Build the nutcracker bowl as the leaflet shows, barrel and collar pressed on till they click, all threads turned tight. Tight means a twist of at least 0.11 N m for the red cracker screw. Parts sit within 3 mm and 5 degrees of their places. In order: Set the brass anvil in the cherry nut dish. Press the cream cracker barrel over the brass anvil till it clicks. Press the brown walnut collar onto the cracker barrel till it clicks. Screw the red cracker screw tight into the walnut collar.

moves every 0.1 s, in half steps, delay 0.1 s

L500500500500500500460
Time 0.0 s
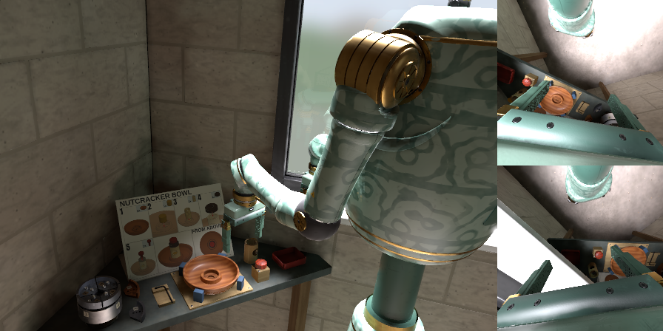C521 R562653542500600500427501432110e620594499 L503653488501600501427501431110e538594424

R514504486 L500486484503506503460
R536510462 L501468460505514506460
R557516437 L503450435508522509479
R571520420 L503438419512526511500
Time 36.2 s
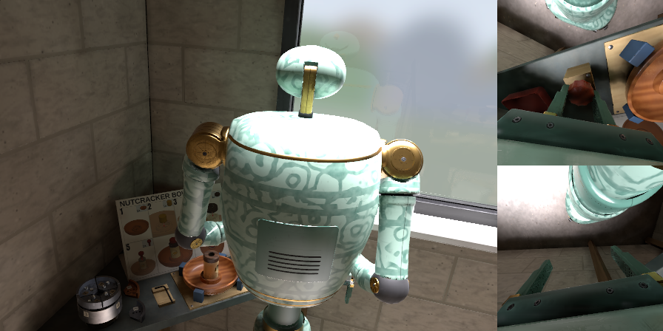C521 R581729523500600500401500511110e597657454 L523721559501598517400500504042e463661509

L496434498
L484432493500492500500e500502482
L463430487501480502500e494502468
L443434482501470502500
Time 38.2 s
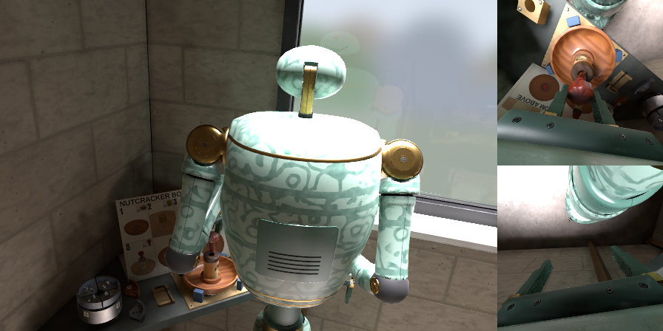C521 R581729523500600500401500511110e597657454 L477690548487599511434500425042e462659477

hold
hold
L497502500
L494508499
L496516498
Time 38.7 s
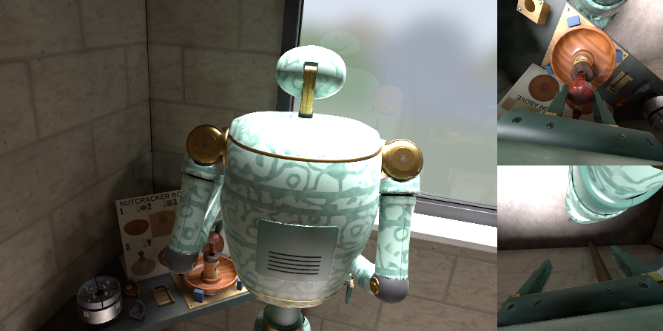C521 R581729523500600500401500511110e597657454 L476690548488599512433500425042e460659477

L499524498
L500528500
L500528500
L500524500
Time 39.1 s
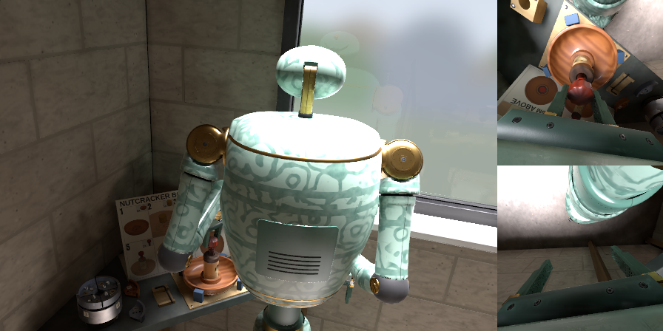C521 R581729523500600500401500511110e597657454 L476695548487599511434500425042e457658476

L500518500
hold
hold
hold
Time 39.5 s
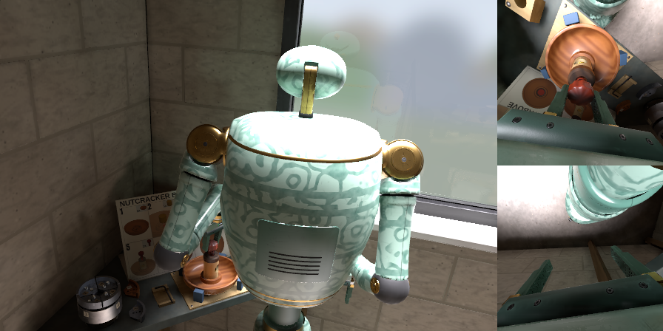C521 R581729523500600500401500511110e597657454 L476698548488599512433501425042e455657476

L501508502500546500500e433478514
L503508503500592500500
L503508503499614498500
L504508502497616500500
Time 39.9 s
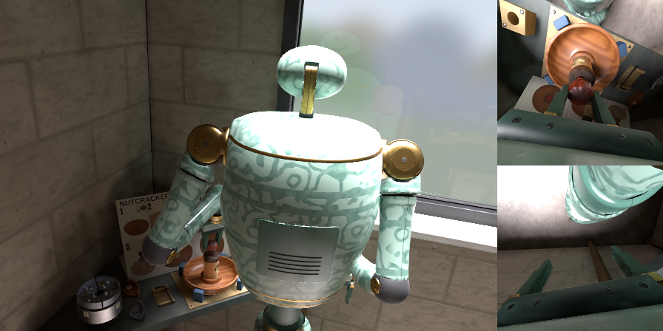C521 R581729523500600500401500511110e597657454 L476698548492598516414501450042e443653479

L503508500498618501500
L503508500498616501500
L502508499498616501500
L500510497498616501500
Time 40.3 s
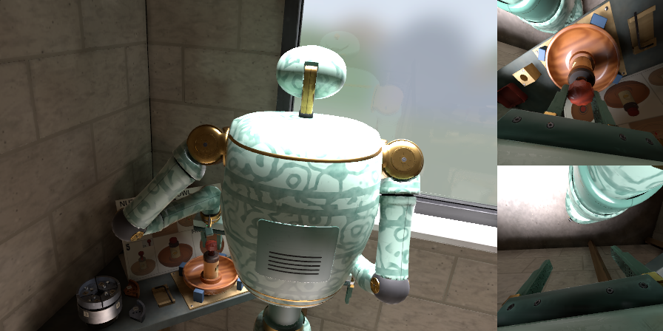C521 R581729523500600500401500511110e597657454 L478698548508598516408501540042e419637492

L499510498500616503500e466462547
L497510497500616503500e478472542
L497510497500616503500e486480540
L496510498500616503500e494488539
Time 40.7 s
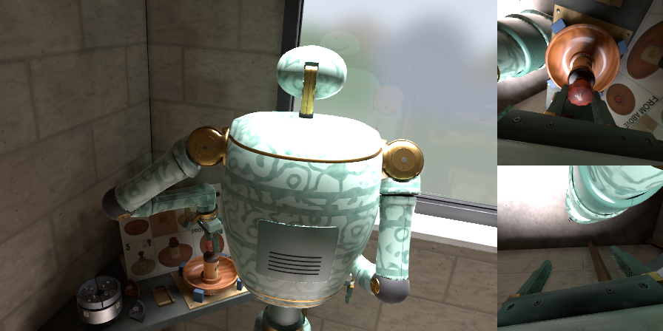C521 R581729523500600500401500511110e597657454 L479698547517598505468501595042e414630501

L493510498501616502500e501496536
L493510498501616502500e505502535
L492510499501616502500e513508534
L490508501501616502500e516512531
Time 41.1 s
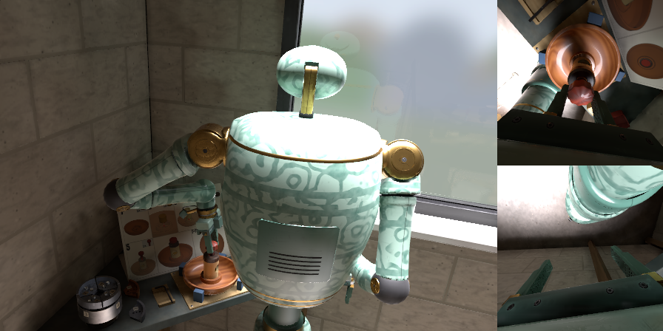C521 R581729523500600500401500511110e597657454 L479698546516598491548500588042e414629509

L491508502501616502500
L490510503501618502500
L491508505501616502500
L491508505501616502500
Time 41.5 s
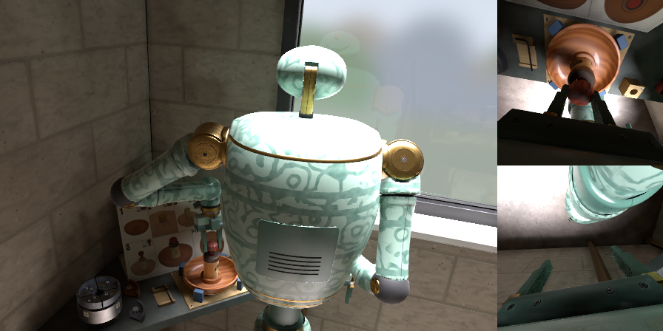C521 R581729523500600500401500511110e597657454 L478699545506598483594500533042e416631513

L491508508501618502500e518516516
L492508509500618500500e517516512
L494508508500616500500e514512507
L495508509501616502500
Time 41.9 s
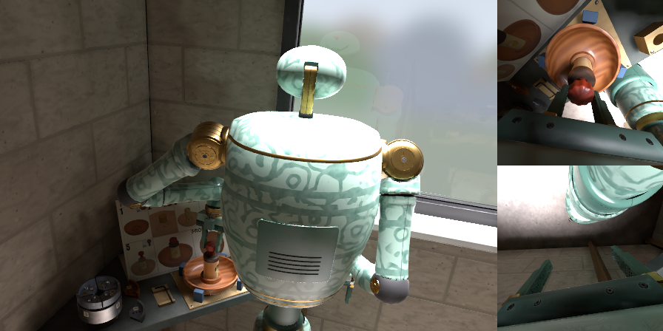C521 R581729523500600500401500511110e597657454 L476699546491598485583499444042e420633518

L495508509500616500500
L498508510500608500500
L499508508500570500500
L499508506500528500500
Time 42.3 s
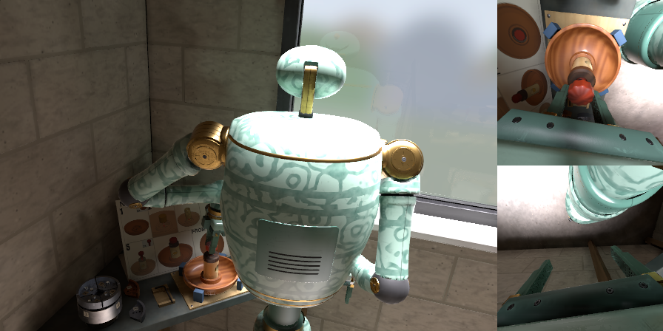C521 R581729523500600500401500511110e597657454 L476699547483599496520500402042e420633519

hold
hold
L500508503500500500513
hold
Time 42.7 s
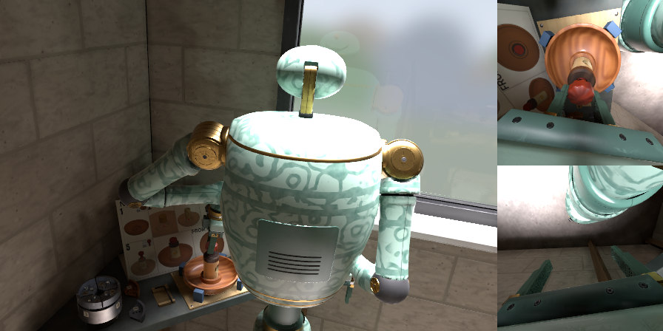C521 R581729523500600500401500511110e597657454 L476699547483599497514500401042e420633519

hold
hold
L502498499502494499500
L502498499502454499500
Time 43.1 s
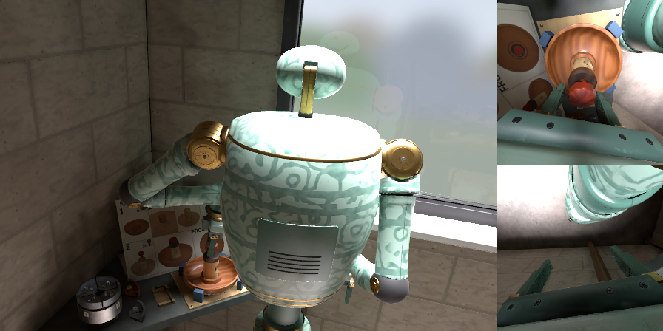C521 R581729523500600500401500511110e597657454 L476700547483599497515500401055e420633519

L503498497502412499500
L503500497503390497500e499504490
L505500496503386497500
L505500496503386497500
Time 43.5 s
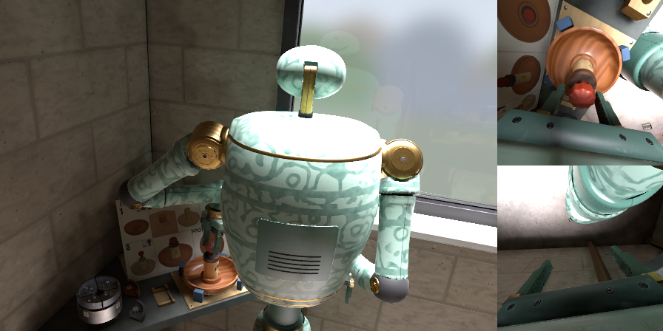C521 R581729523500600500401500511110e597657454 L476700547489599490570500429055e420633518

L504498499504386499500
L504500499504386499500e489496478
L503500500504386499500
L503500500503386500500
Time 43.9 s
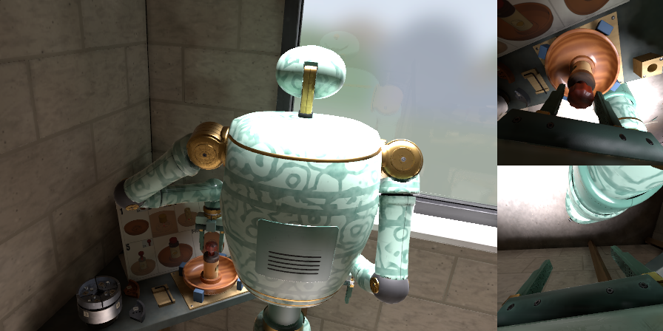C521 R581729523500600500401500511110e597657454 L477700546501599487600500503055e418632514

L504498502504386502500e492498475
L504500502504386502500
L503500503503386503500
L500500503503384503500e501506473
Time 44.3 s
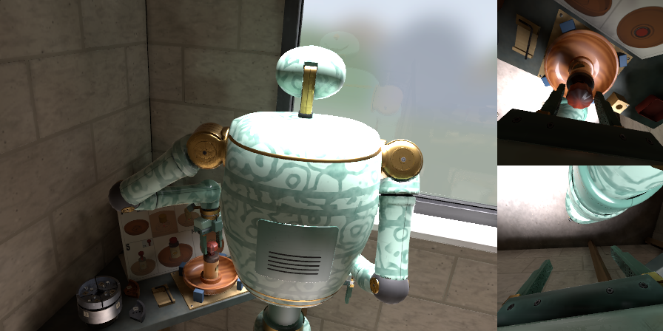C521 R581729523500600500401500511110e597657454 L478700547509599494557500582055e416632508

L500498503503384503500
L501500502501386504500
L500500503501386504500e515522472
L500500503500386503500
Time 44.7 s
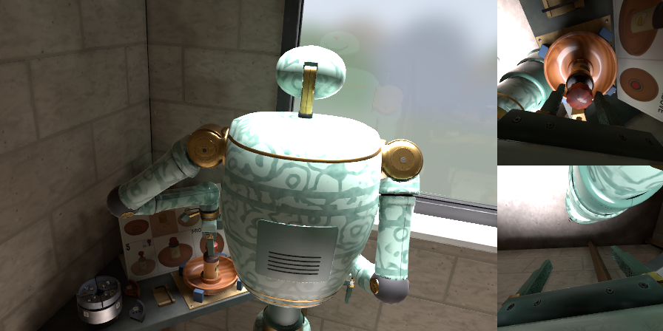C521 R581729523500600500401500511110e597657454 L478700548508600502477500597055e417635502

L500500500500384503500
L498500501498386504500
L499500498497386503500e534534472
L498498501498386501500
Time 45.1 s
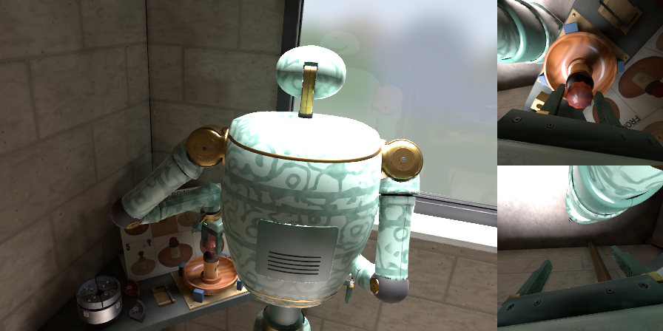C521 R581729523500600500401500511110e597657454 L477700548504600504418500557055e420639498

L499498498498384501500
L499500498497384500500
L502500499497386500500e548534473
L500500500497386500500
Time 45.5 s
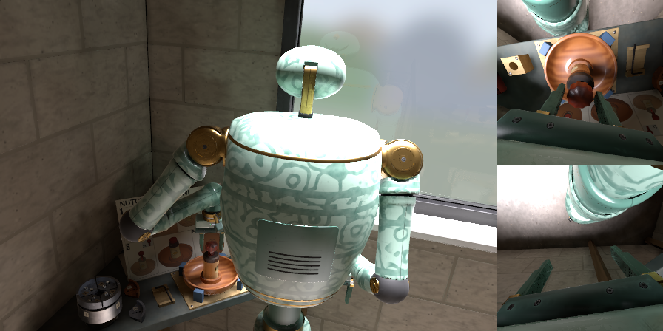C521 R581729523500600500401500511110e597657454 L477700548500600503402501478055e428645492

L502500499497386500500
L502500499499384498500
L502500499499392498500
L502500499499432498500
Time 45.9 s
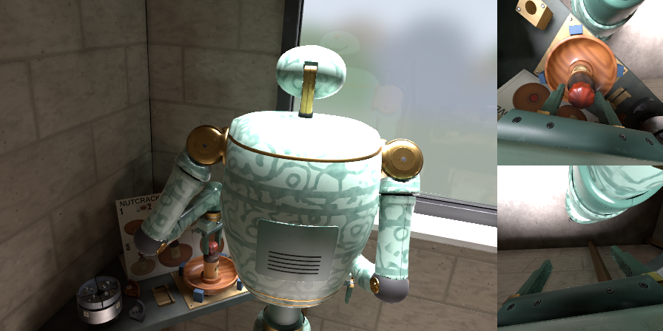C521 R581729523500600500401500511110e597657454 L477700547500600501451500413055e439652486

L500498500500474500500
hold
hold
L502500499500502500473
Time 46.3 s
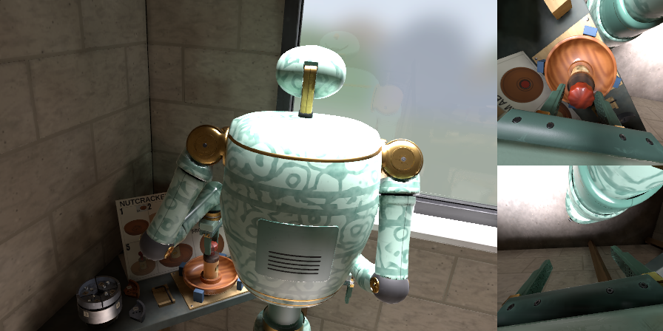C521 R581729523500600500401500511110e597657454 L477700547500600500470500405055e443654484

hold
hold
hold
L501500502500508500500
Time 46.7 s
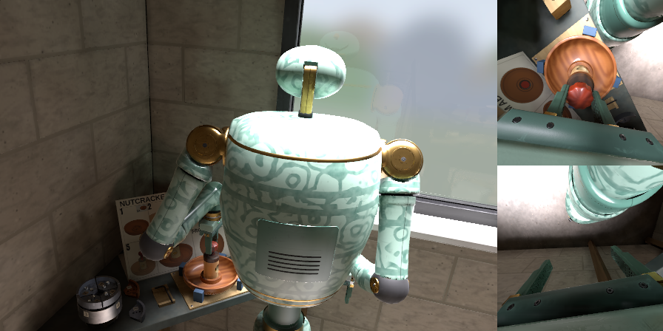C521 R581729523500600500401500511110e597657454 L477700547500600500469500405042e443654484

L501500502500546500500
L501500502499588498500e458482525
L500500500497610500500
L500500500498614501500
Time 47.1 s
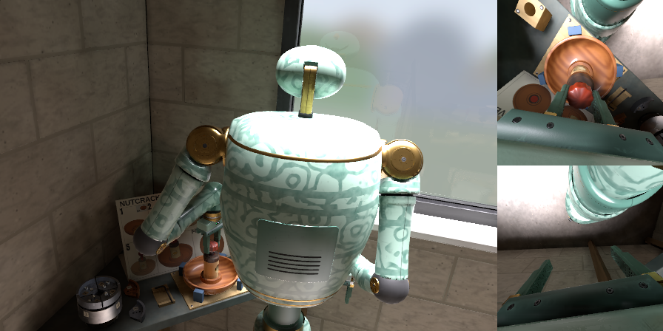C521 R581729523500600500401500511110e597657454 L477700547500600500426500433042e436651488

L500500500498614501500
L500500500498614501500
L499502498498614501500e469476528
L499502498498616501500
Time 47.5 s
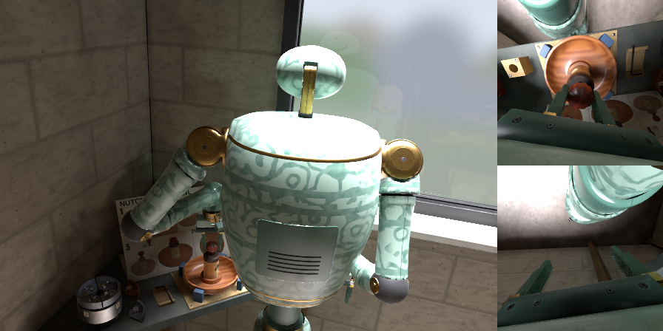C521 R581729523500600500401500511110e597657454 L478700547501600500400501510042e427645495

L499500498498616501500
L499500498500616503500e479480528
L499500498500616503500
L499500498500614503500
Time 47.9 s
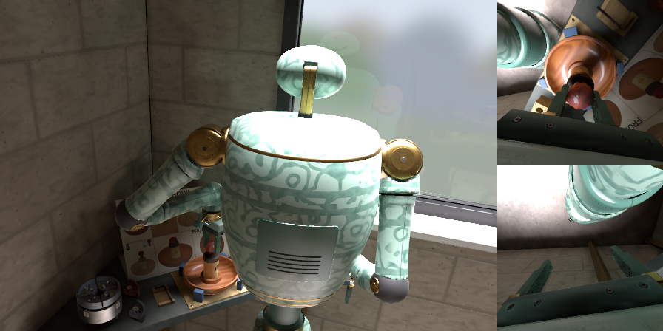C521 R581730523500600500401500511110e597657454 L478700547501600500441501581042e422640500

L497502500501614502500
L497502500500614500500e486482517
L497502500500614500500
L497502500501614502500
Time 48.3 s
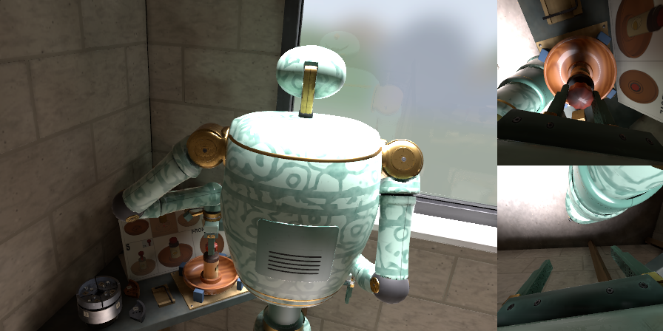C521 R581729523500600500401500511110e597657454 L478701547501600500509500600042e419637504

L497502500501616502500
L496502501500614500500e490486516
L496502501500614500500
L497502503500614500500
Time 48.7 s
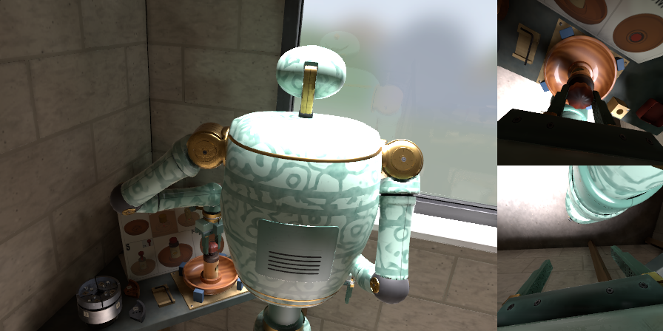C521 R581730523500600500401500511110e597657454 L477701547501600500580500560042e417633508

L497502503498616501500
L497502503500614500500
L497502503500614500500
L498502504500614500500e499492511
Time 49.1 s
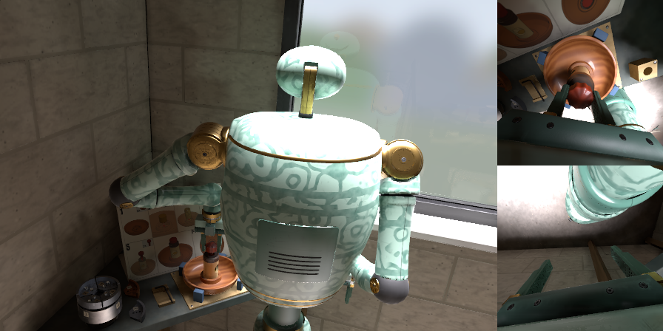C521 R581729523500600500401500511110e597657454 L477701547501600500598499482042e415630512

L498502504500616500500
L500502503500614500500
L501502504500614500500
L501502504500608500500
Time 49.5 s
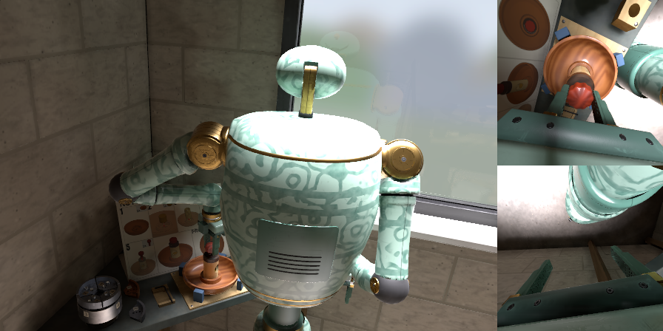C521 R581729523500600500401500511110e597657454 L477701547500600500543500410042e414627516

L501502504500568500500
L501502504500526500500
hold
hold
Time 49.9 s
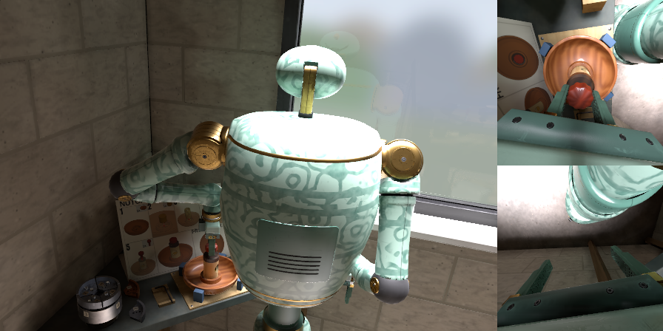C521 R581729523500600500401500511110e597657454 L477701547501600500514500401042e414626517

L500502503500498500513
hold
hold
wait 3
L503500500500492500500
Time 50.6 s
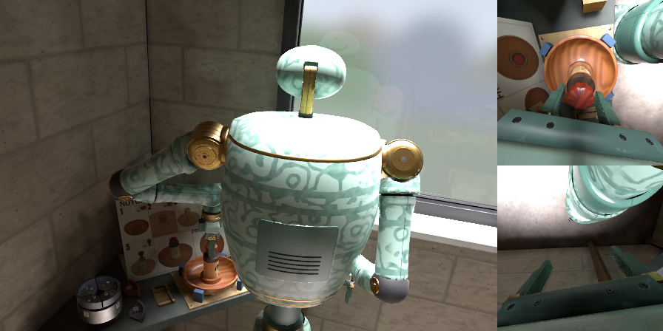C521 R581729523500600500401500511110e597657454 L477702547500600500514500401055e414626517

L502498499500454500500
L502498499500412500500e504512486
L500500500501390502500
L500500500501384502500
